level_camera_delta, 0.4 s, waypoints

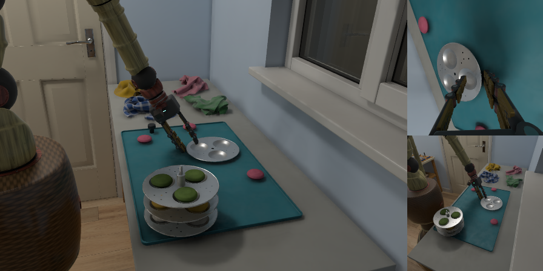R -43 577 1146, 53 85 -2, -85 53 2, 44. Base. Camera 617, 1 43 90, 100 -3 0

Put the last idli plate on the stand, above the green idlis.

R506497499500499474500 B500500500
